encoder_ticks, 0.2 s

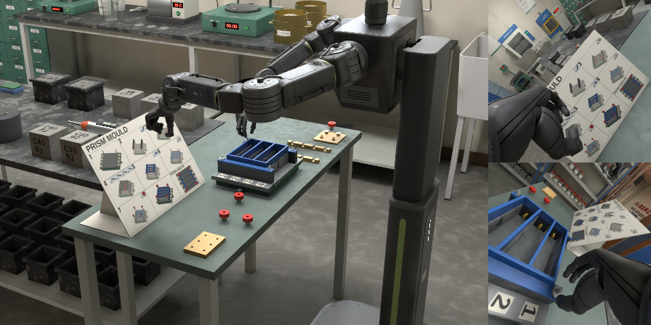R joints 79 37 -113 87 107 -27 -41, 522 -88 920, 4 0 -100, 25 97 1, 28, tips 12 19 104, 20 60 105, 5 60 105, -8 34 55, -18 33 49. L joints 74 79 -79 98 84 -48 5, 533 404 1080, 0 -1 -100, -97 26 0, 11, tips 14 -23 91, 14 -56 92, 6 -37 62, -8 -34 56, -18 -33 50. Torso joints 841. Base. Camera -555 1891 1815, 44 -80 -41, -88 -48 -1
2952,2465,768,3033,3268,1742,1577,28,12,19,104,20,60,105,5,60,105,-8,34,55,-18,33,49,2886,2948,1151,3161,2999,1497,2105,11,14,-23,91,14,-56,92,6,-37,62,-8,-34,56,-18,-33,50,841,0,0,2048

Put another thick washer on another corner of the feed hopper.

2955,2468,766,3038,3269,1741,1578,28,12,19,104,20,59,105,5,60,105,-8,34,56,-17,32,49,2886,2948,1151,3161,2998,1497,2105,11,14,-23,91,14,-57,92,6,-37,62,-8,-34,55,-18,-33,50,841,0,0,2048
